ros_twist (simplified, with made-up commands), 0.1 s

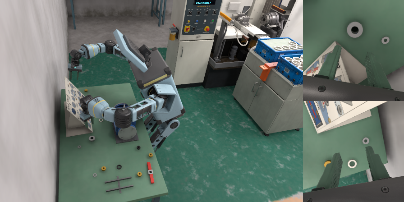R 612 -356 192, 19 20 -96, 98 -5 18, 41. L 529 185 157, 0 0 -100, 82 58 0, 41. Base. Camera 525 1415 1357, -26 -73 -63, -96 27 8

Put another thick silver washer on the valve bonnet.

right_twist: {linear: {x: 0.164, y: -0.030, z: -0.206}, angular: {x: 0.60, y: 0.21, z: -1.44}}
right_gripper: {position: 0.041}
left_twist: {linear: {x: 0.112, y: 0.049, z: -0.123}, angular: {x: 0.00, y: -0.06, z: -0.61}}
left_gripper: {position: 0.041}
cmd_vel: {linear: {x: 0.000, y: 0.000}, angular: {z: 0.00}}
